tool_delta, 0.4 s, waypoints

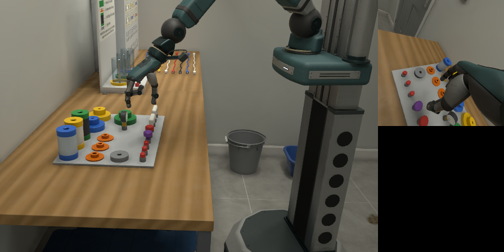R -134 366 1111, 0 100 0, -88 0 -48, 43, tips 15 7 124, 15 87 126, 6 44 74. Base. Camera 518, 1 37 93, 100 -3 0

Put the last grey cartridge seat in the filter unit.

R501500500500500500501t500500500i500500500m500500500 B588506588
